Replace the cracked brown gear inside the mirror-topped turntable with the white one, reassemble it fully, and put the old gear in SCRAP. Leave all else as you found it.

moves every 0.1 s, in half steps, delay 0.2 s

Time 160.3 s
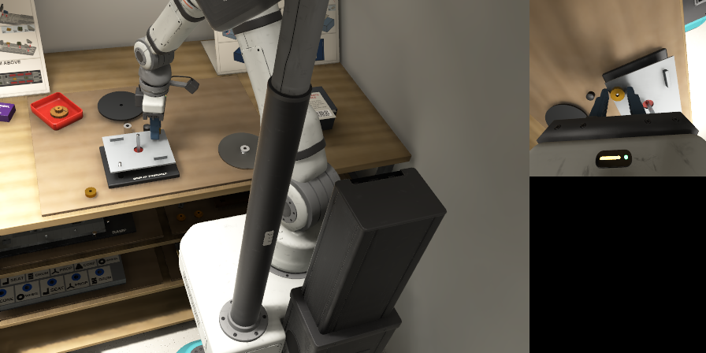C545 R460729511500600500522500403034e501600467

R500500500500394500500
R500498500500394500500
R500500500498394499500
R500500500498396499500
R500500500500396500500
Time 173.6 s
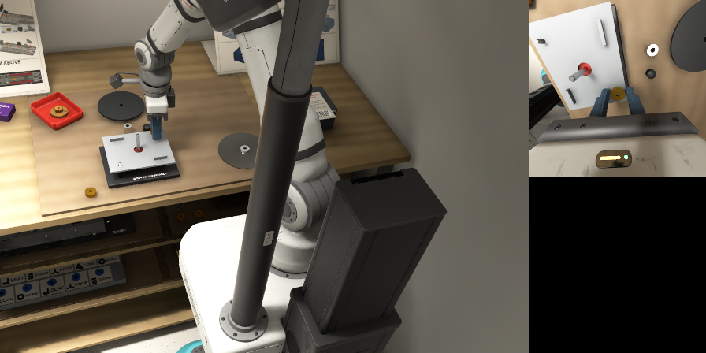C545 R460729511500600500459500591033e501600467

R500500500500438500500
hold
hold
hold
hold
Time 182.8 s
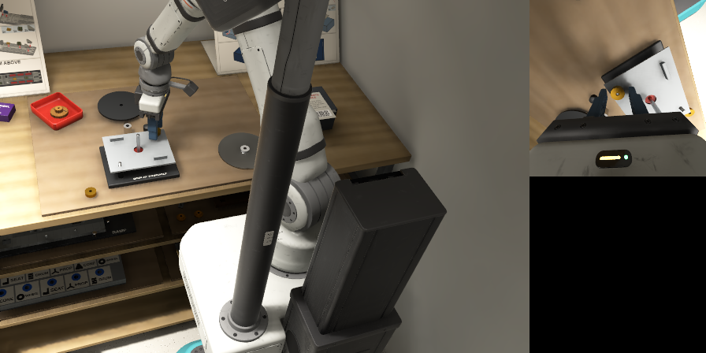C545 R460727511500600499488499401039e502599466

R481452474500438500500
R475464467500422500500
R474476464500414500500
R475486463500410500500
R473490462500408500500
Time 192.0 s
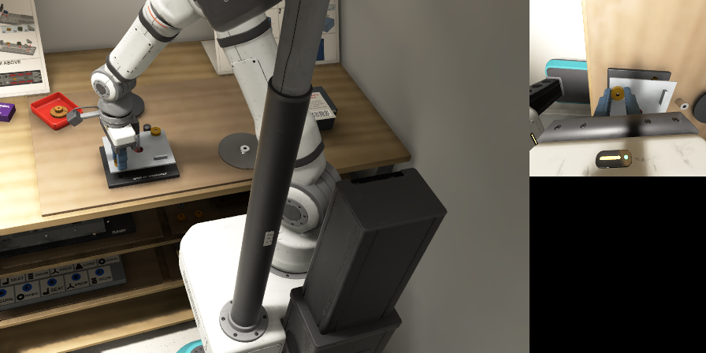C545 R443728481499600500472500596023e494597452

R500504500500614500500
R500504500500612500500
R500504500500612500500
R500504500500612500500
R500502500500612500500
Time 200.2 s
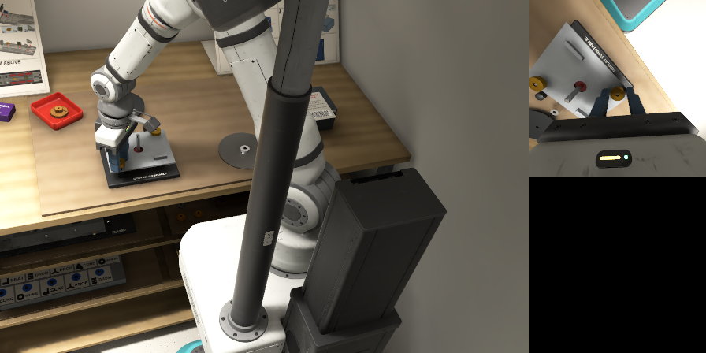C545 R443729481500600500475500403033e493598452

R500500500500398500500
R500500500500394500500
R500500500500394500500
R500500500500396500500
R500500500500396500500
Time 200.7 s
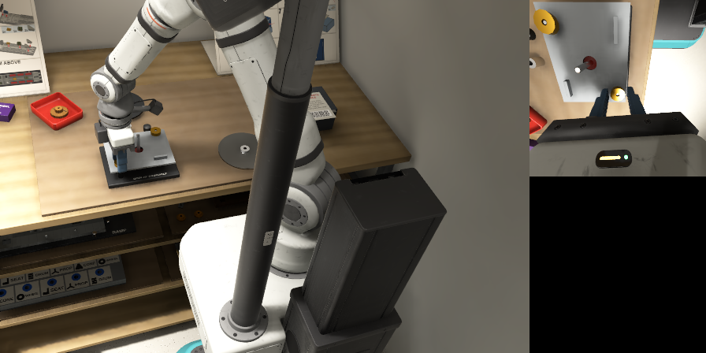C545 R443729481500600500559500419033e493598452

R500500500500394500500
R501500498500394500500
R501498498500394500500
R500498500500394500500
R500500500500394500500
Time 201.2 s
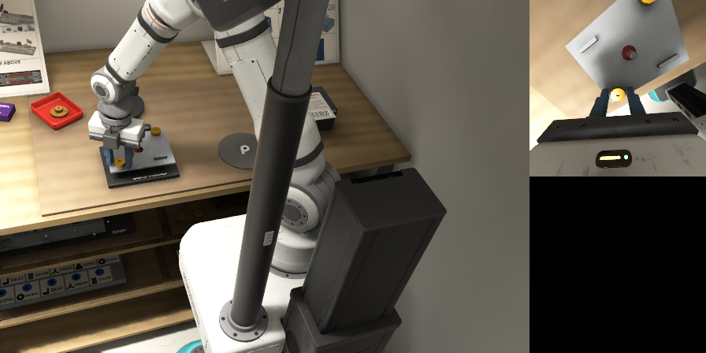C545 R443729481500600500600500504033e493598452

R500500500500396500500
R502500501501396498500
R502500501501394498500
R500500500498394499500
R500500500498394499500
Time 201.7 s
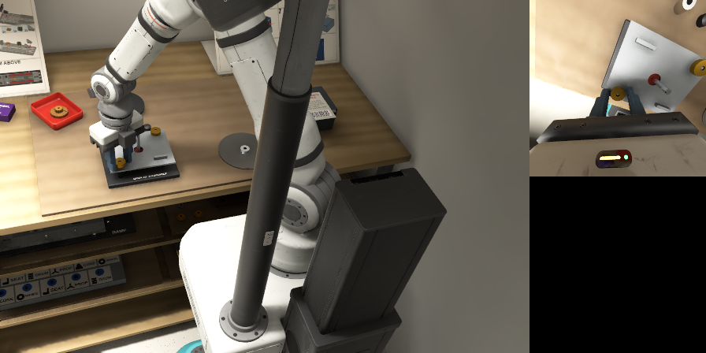C545 R443729481500600501552499585033e493598452

R500500500500394500500
R498500499500394500500
R500498500500396500500
R500498500499396502500
R500500500499394502500
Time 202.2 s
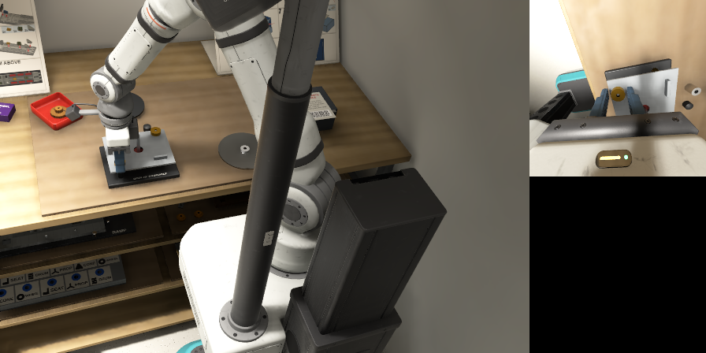C545 R443729481500600500458500591033e493598452

R500500500500394500500
R500500500500402500467
R500500500500438500500
hold
hold
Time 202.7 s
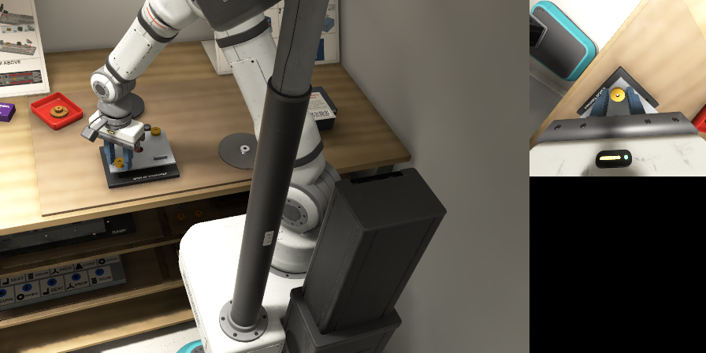C545 R443729481500600500404500529025e493598452

R500500500500500500500
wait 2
R500500500500544500500
R500500500500588500500
R500500500500604500500
R500500500500604500500
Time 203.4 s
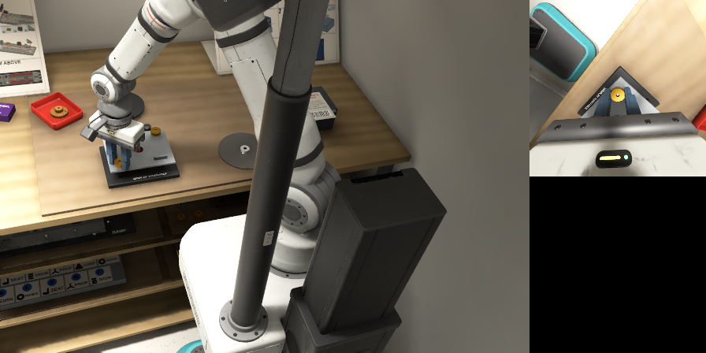C545 R443729481500600500417500556023e493598452

R500500500500606500500
R500498500500606500500
R500498500501606498500
R500498500501606498500
R501498498500606500500
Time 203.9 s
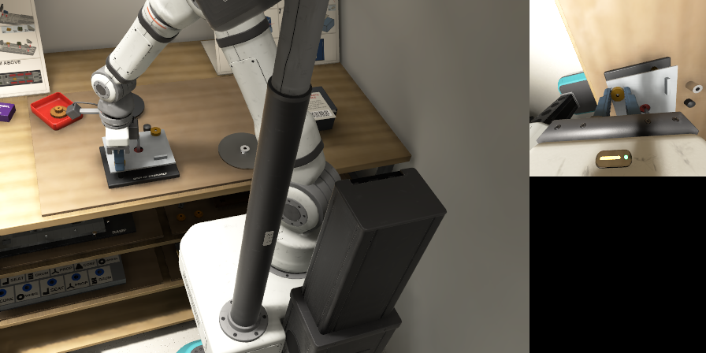C545 R443729481500600500500500600023e493598452

R501498498500604500500
R501498498500604500500
R501498498500606500500
R501498498500606500500
R501498498501606498500
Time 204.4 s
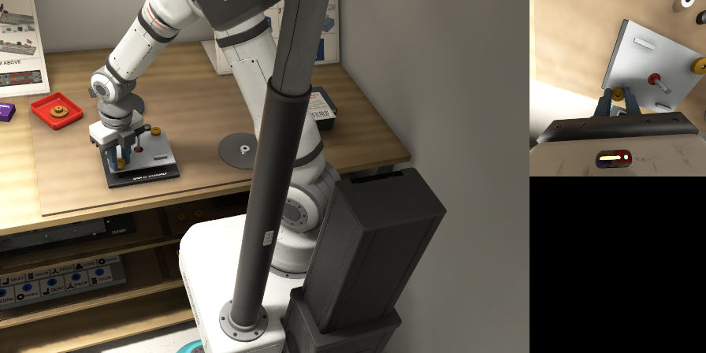C545 R443729481500600500583500556023e493598452

R501498498501606498500
R501498498500606500500
R501498498500606500500
R501498498500606500500
R501498498500606500500
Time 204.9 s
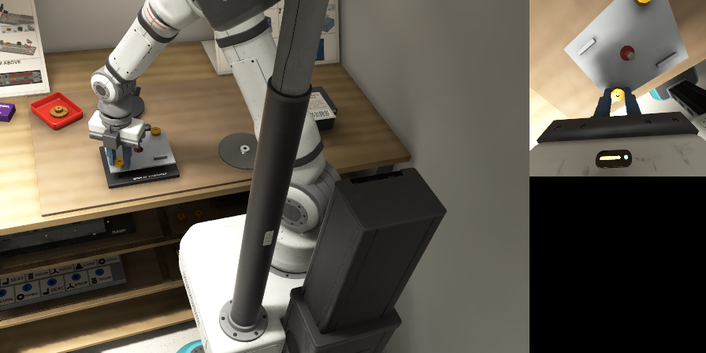C545 R443729481500600500592500462023e493598452

R499498497501606498500
R499498497501606498500
R499498497500604500500
R498498499500604500500
R498498499500598500510
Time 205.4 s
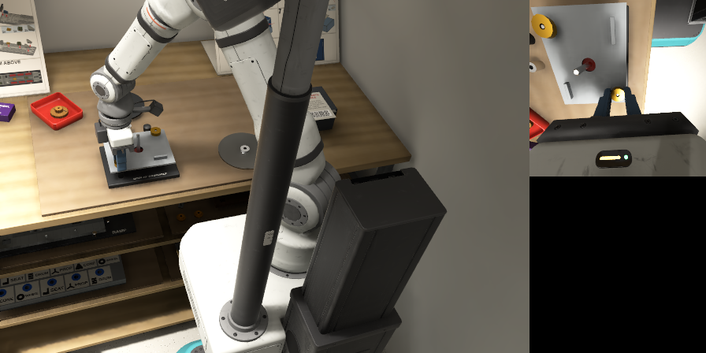C545 R443729481500600500520500402023e493598452

R498498499500562500500
R498498499500524500500
hold
hold
hold
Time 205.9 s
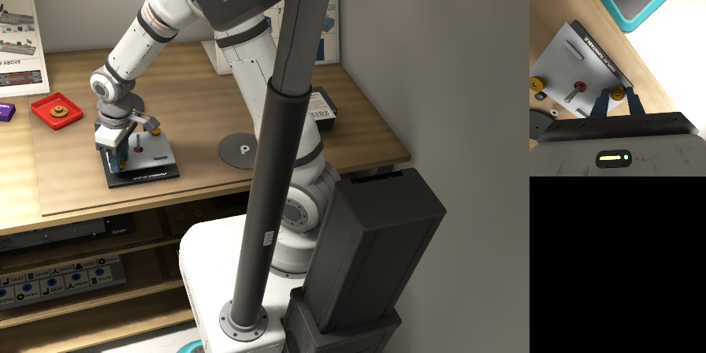C545 R443729481500600500472500404033e493598452

R502500501500492500500
R502500501500456500500
R500500500500418500500
R500500500500398500500
R500500500500394500500
R500498500500394500500
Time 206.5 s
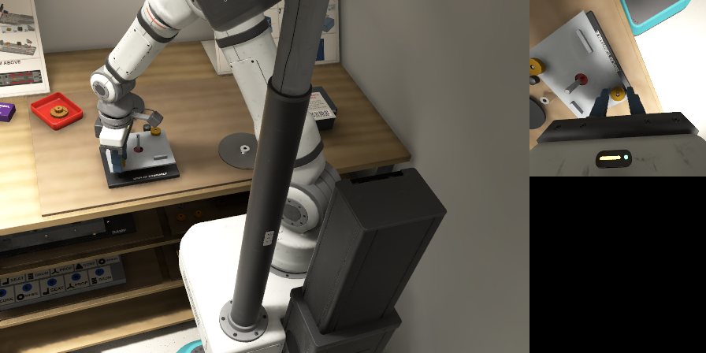C545 R443729481501600500513500401033e493598452

R500498500500394500500
R501500498500394500500
R500500500498396499500
R500500500498396499500
R500500500500394500500
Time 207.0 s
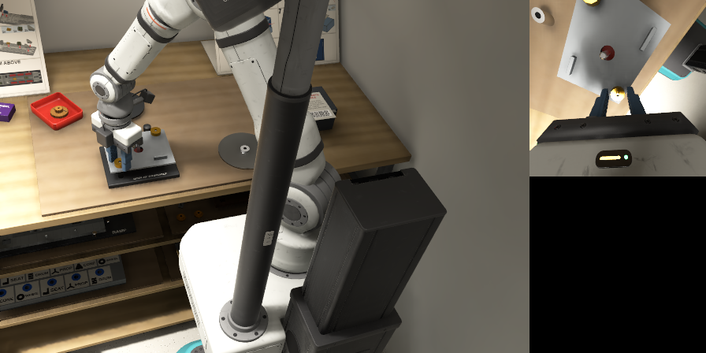C545 R443729481500600501590500456033e493598452

R500500500499394502500
R500498500500394500500
R500500500500394500500
R501500498500394500500
R500500500500396500500
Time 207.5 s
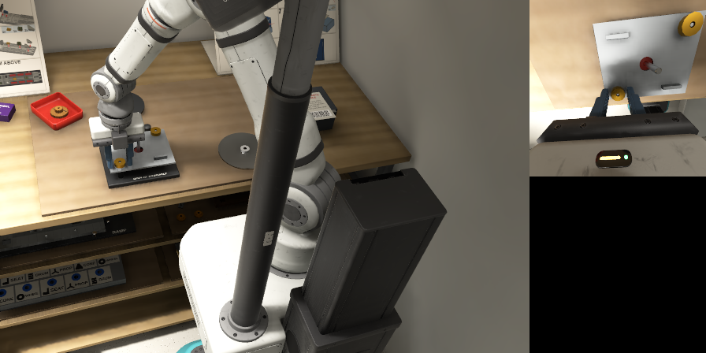C545 R443729481500600501586500551033e493598452

R500498500500396500500
R500500500500394500500
R500500500500394500500
R500500500500396500500
R500500500500396500500
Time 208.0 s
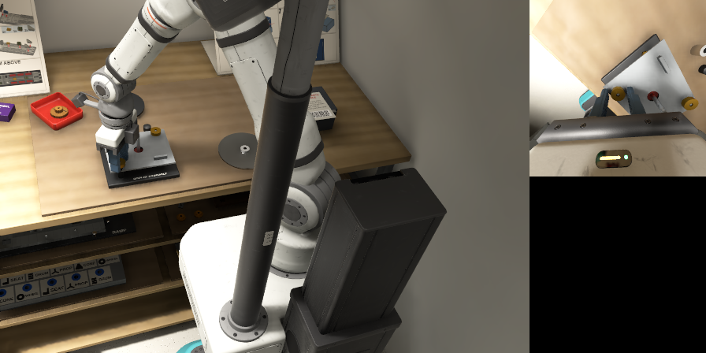C545 R443729481499600500506500600033e493598452

R500500500500394500500
R500498500500394500500
R500498500500394500500
R500500500500402500467
R500500500500438500500
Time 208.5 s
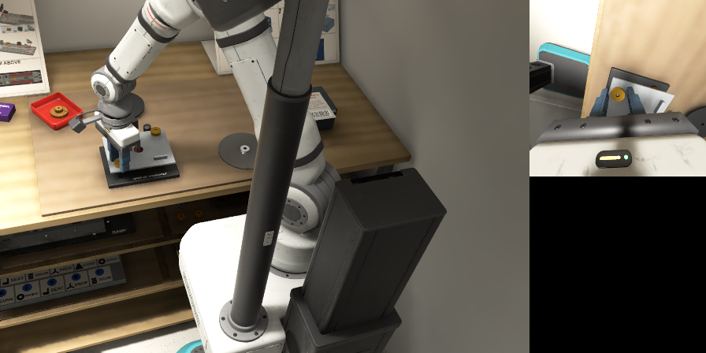C545 R443729481500600500420500561033e493598452

hold
hold
R500500500500500500500
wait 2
R500500500500546500500
R500500500500590500500
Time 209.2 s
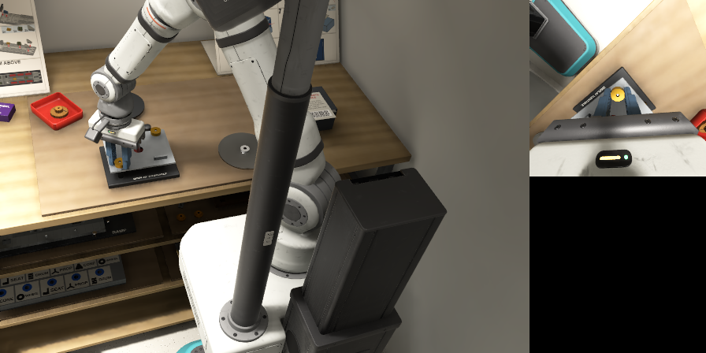C545 R443729481500600499404500527023e493598452

R500498500500608500500
R500498500500608500500
R500498500501608498500
R500498500501608498500
R500498500500610500500
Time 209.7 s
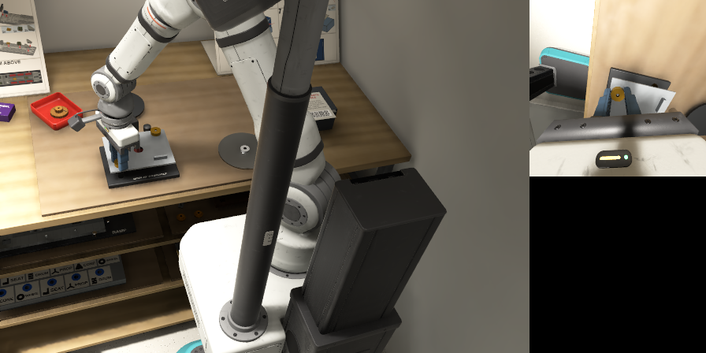C545 R443729481499600500455500589023e493598452

R501498498500610500500
R501498498500608500500
R501498498501608498500
R501498498501610498500
R501498498500610500500
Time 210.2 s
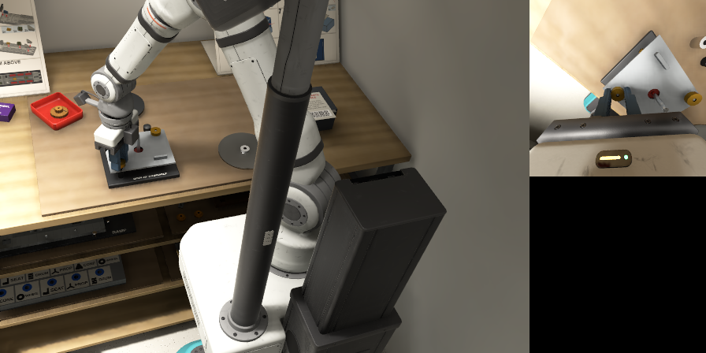C545 R443729481500600500552500586023e493598452

R501498498500610500500
R501498498500610500500
R501498498501608498500
R501498498501608498500
R501498498500610500500
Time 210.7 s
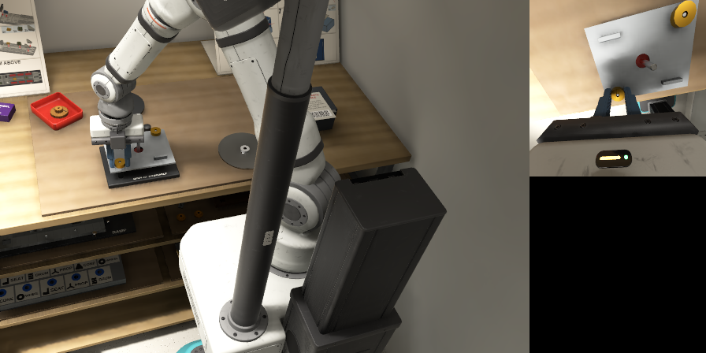C545 R443729481500600500600500501023e493598452

R499498497500608500500
R499498497500602500500
R499498497500596500500
R499498497500584500500
R499498497500572500500
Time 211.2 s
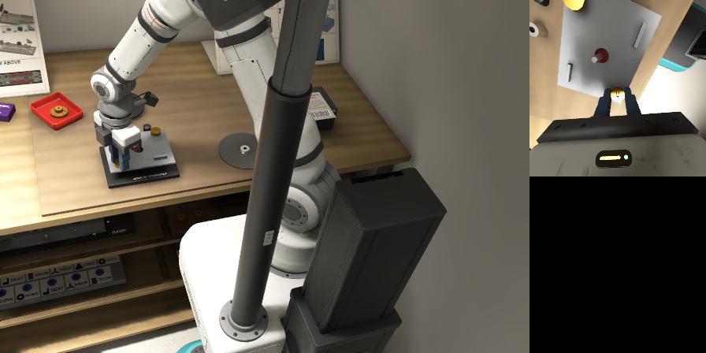C545 R443729481500600500557500418023e493598452

R498498499500558500500
R500498500500544500500
R503498499500526500500
R501498498
R501498498500504500500
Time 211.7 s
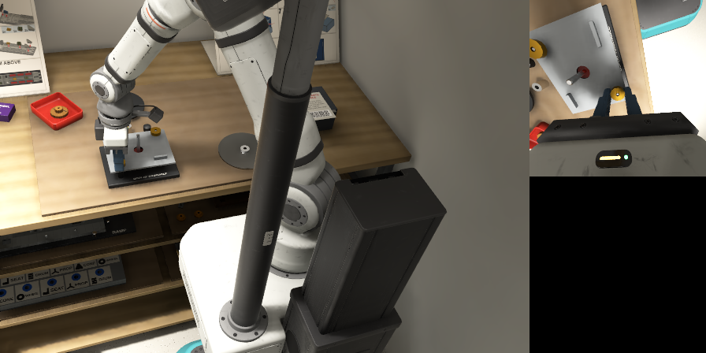C545 R443729481500600500510500401025e493598452

hold
R501498498500502500514
hold
hold
hold
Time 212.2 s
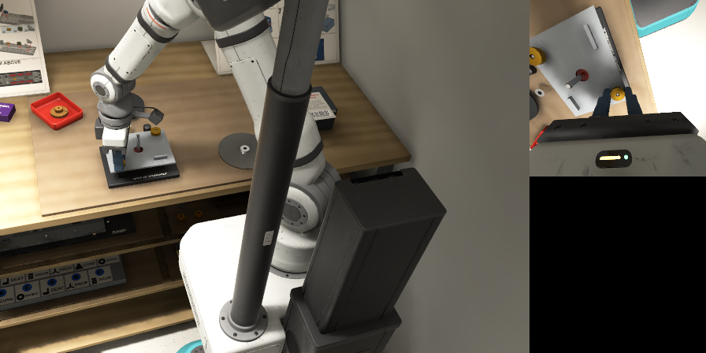C545 R443729481500600500506500400035e493598452

hold
hold
R499482502
R500466504500498500500
R499456522500488500500
R497456545500476500497
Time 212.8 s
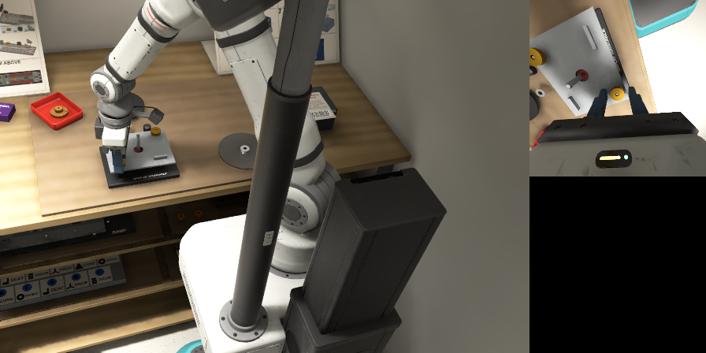C545 R443726481500600500506500400039e495596451

R496466573500462500500
R495480590500452500500
R494494596500446500500
R495504599500446500500
R496516597500446500500
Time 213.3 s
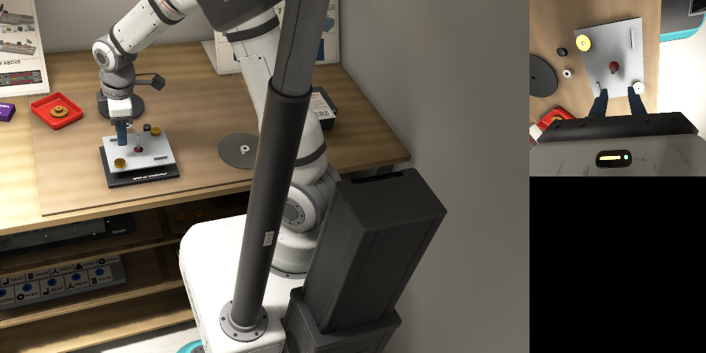C545 R442718498500600500536500407036e497598458

R494528592500450500500
R494544576503456499500
R497554560502466501500
R499550537502480501500
R500538515500492500500
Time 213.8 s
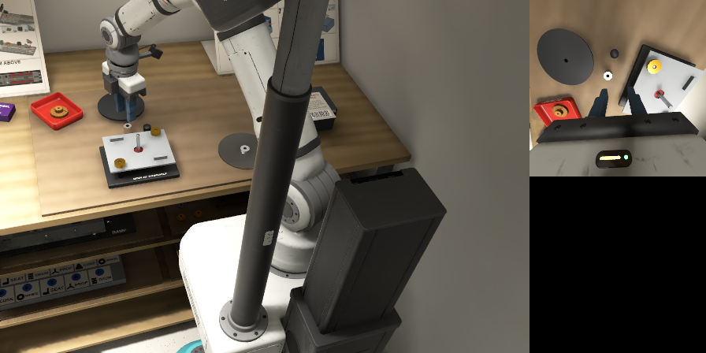C545 R441725521500600500574500432036e491609473

R499518502
hold
R501500498
hold
hold
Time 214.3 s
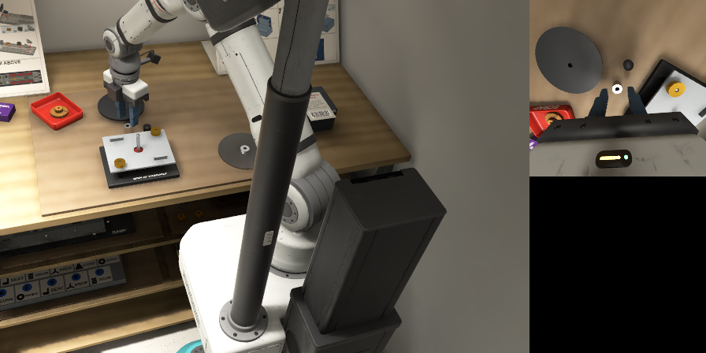C545 R440732525500600500578500437036e489612476

hold
hold
R498516499
R496530498
R496536498
R498530499
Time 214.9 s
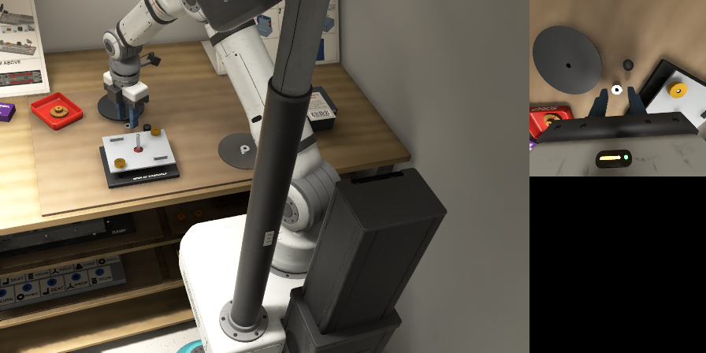C545 R440734524500600500578500437036e489613476

R500518500
hold
hold
R500498500500500500464
hold
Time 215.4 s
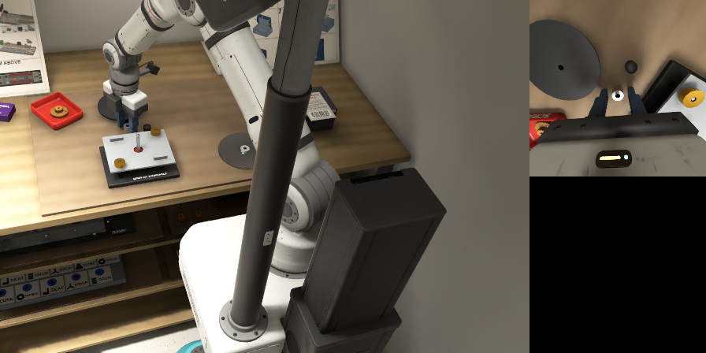C545 R440740524500600500578500437036e487616478

hold
hold
hold
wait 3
R501478498502498501500
R502452495502494501500
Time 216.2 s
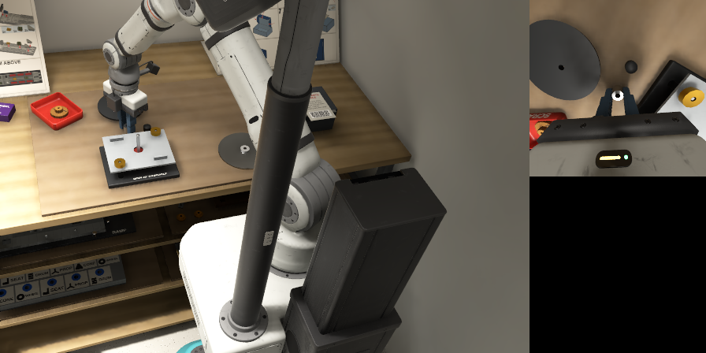C545 R440740525500600500578500437019e487616478

R507424484500484500500
R513408471498470499500
R519404454498454499500
R523410440500440500500
R527418431500428500500
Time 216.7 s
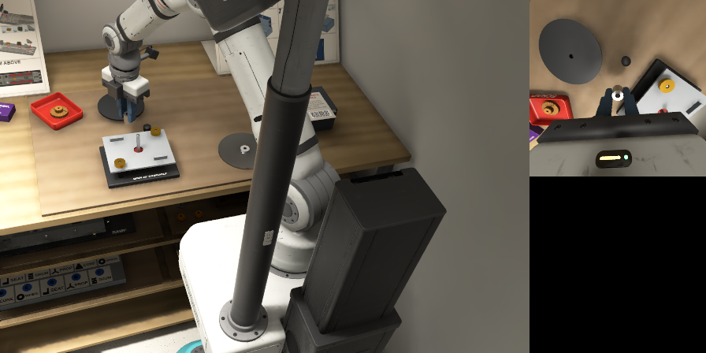C545 R442723520500600500587500451019e495604468

R532428424498422499500
R532448424498422499500
R529470432500428500500
R519500454500452500500
R509518475499476497500
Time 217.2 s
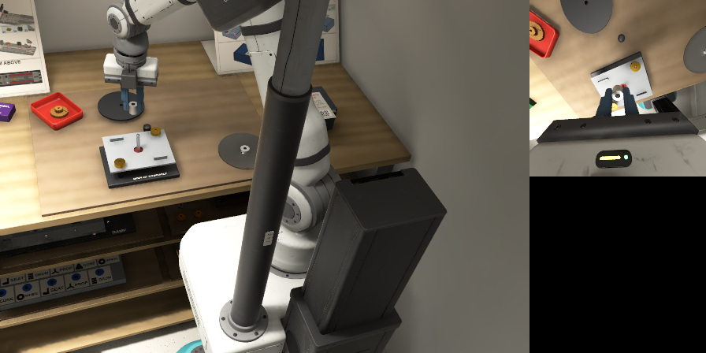C545 R449704501499600501599500516019e509591451

R501518492499490497500
hold
hold
hold
hold
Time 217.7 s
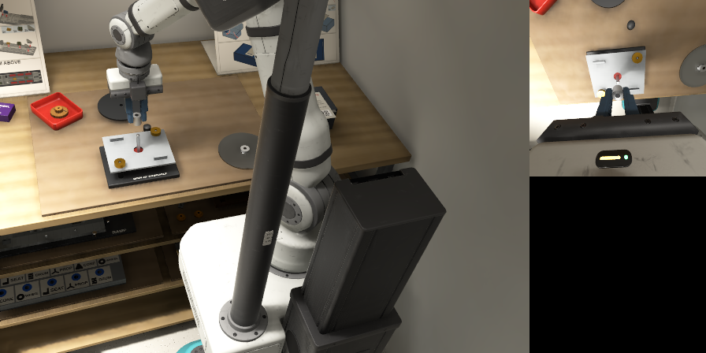C545 R451707496500600500594499534019e508591450

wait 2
R500518500
R502536501
R501542503
R499534502
R501524498
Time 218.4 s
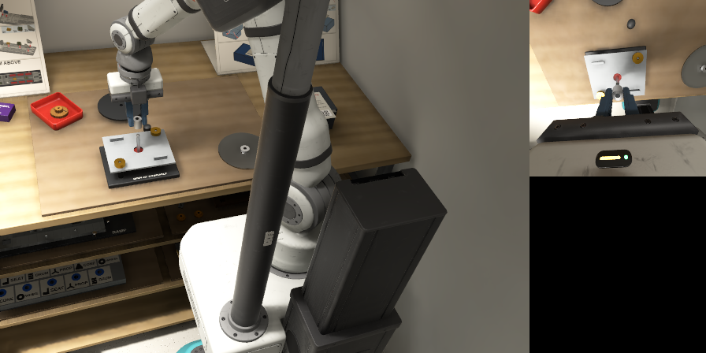C545 R451712496501600500594499534019e505592453

R501518498
R500526500
R500540500
R500548500
R500546500
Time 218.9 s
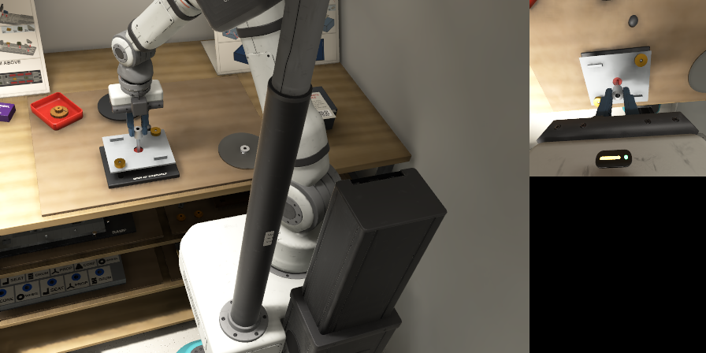C545 R451719496500600500594500534019e501595456

R500536500
R500524500
R500510500
hold
hold
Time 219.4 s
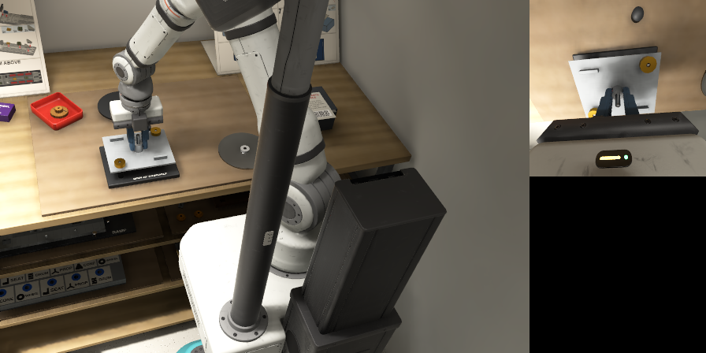C545 R451729496500600500594499533019e497598459

R500502500500500500516
hold
hold
hold
hold
hold
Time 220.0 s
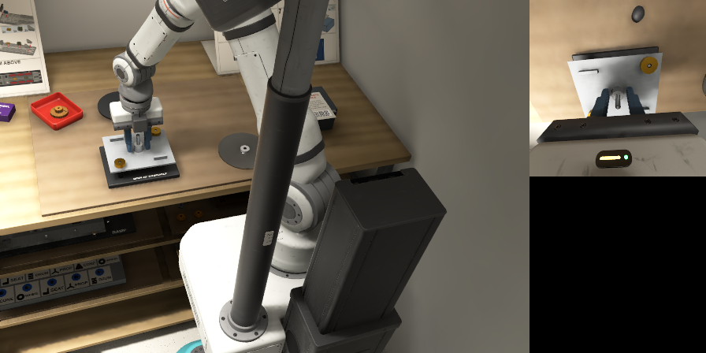C545 R451729496500600500594500534035e497599459

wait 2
R500482500
R501464503500500500521
R494458517
R485462539500500500540
R475472565
